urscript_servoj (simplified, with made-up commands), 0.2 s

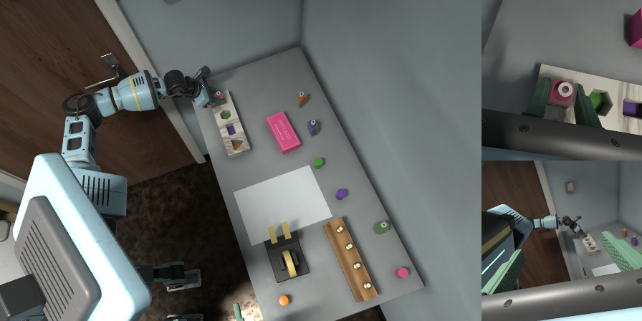R joints 75 31 -22 121 -63 64 -22, 379 -50 442, -15 99 -7, 99 15 -2, 110. L joints -27 67 41 90 -103 41 -2, 392 701 58, 61 14 -78, 23 -97 0, 33. Torso joints 440. Base. Camera 531 -26 1171, -7 38 -92, 99 -9 -11
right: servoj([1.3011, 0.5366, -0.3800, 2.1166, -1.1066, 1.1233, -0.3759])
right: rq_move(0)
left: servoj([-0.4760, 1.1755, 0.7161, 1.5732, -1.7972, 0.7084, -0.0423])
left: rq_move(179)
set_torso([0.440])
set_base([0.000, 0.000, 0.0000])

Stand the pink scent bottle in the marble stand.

left: servoj([-0.4692, 1.1779, 0.6980, 1.5652, -1.7919, 0.6954, -0.0459])
left: rq_move(201)
set_base([0.000, 0.000, -0.0001])
